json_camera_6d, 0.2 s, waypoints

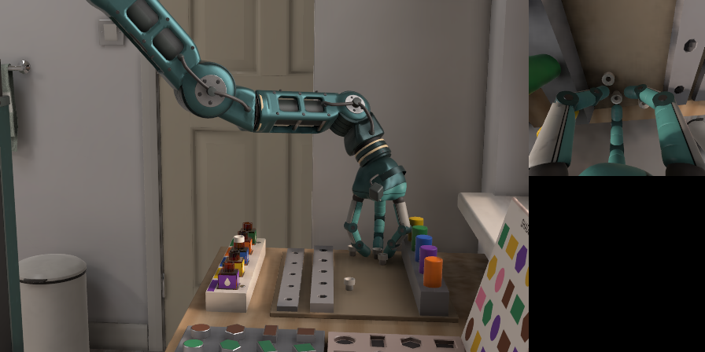R 199 126 1403, -1 98 19, -75 -13 65, 28, tips 0 -22 152, 19 11 152, -19 11 153. Base. Camera 422, 0 -98 -19
{"arm": {"position": [0.199, 0.126, 1.403], "rotation": [-0.661, 0.142, -0.736, -0.750, -0.132, 0.648], "gripper": 0.028, "thumb": [0.000, -0.022, 0.152], "index": [0.019, 0.011, 0.152], "middle": [-0.019, 0.011, 0.153]}, "base": [0.000, 0.000, 0.000]}

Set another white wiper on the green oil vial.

{"arm": {"position": [0.200, 0.126, 1.402], "rotation": [-0.662, 0.144, -0.736, -0.750, -0.131, 0.649], "gripper": 0.026, "thumb": [0.000, -0.020, 0.152], "index": [0.017, 0.010, 0.152], "middle": [-0.017, 0.009, 0.153]}, "base": [0.000, 0.000, 0.000]}
